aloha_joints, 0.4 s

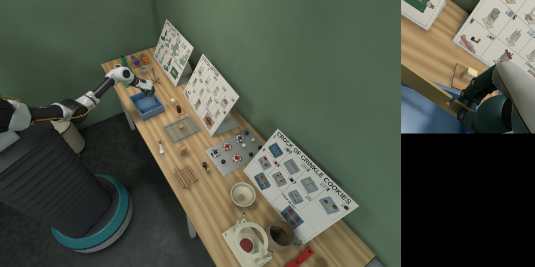R joints 40 -11 53 -34 -66 47, 649 -187 125, 1 0 -100, 82 -57 1, 0, tips 15 39 124, 24 54 125, 6 52 126, -10 43 56, -22 42 51. Torso joints 440. Base. Camera -25 -1002 1072, 50 33 -80, 55 -84 0
[0.704, -0.185, 0.924, -0.598, -1.145, 0.812, 0.00, 0.015, 0.039, 0.124, 0.024, 0.054, 0.125, 0.006, 0.052, 0.126, -0.010, 0.043, 0.056, -0.022, 0.042, 0.051, 0.440, 0.000, 0.000, 0.000]

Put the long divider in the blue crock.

[0.650, -0.188, 0.894, -0.653, -1.024, 0.857, 0.00, 0.017, 0.057, 0.118, 0.022, 0.046, 0.123, 0.005, 0.043, 0.121, -0.010, 0.043, 0.056, -0.022, 0.042, 0.051, 0.439, 0.000, 0.000, 0.000]
